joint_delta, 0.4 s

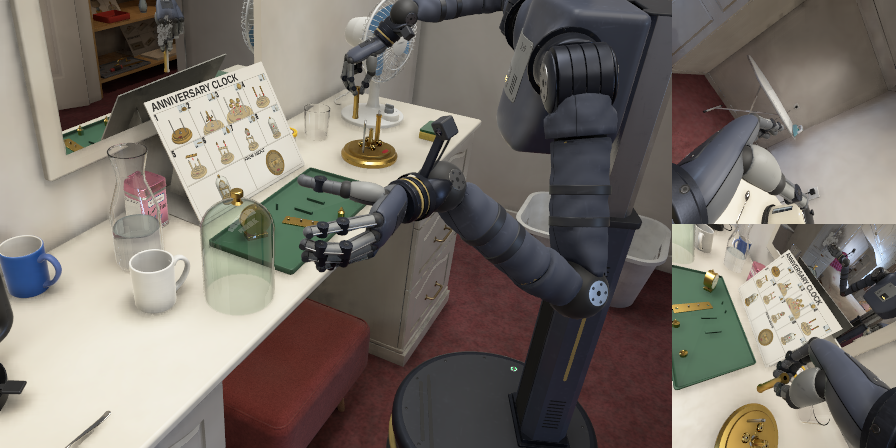R joints 100 96 -110 123 74 -43 15, 437 -381 228, 4 3 -100, 96 29 5, 3, tips 14 37 124, 25 55 125, 6 54 125, -10 43 56, -22 41 51. L joints -10 24 33 130 -20 -52 138, 447 561 390, 97 20 12, 19 -98 10, 96, tips 15 12 123, 21 -106 124, 4 -106 125, -13 -107 122, -28 -104 102. Torso joints 739. Camera 373 1229 762, 5 -86 -51, -99 -9 5

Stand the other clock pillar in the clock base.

R540579463470581497351497t503518494i497489495m500493497r500500500l500500500 L501501499499500499500500
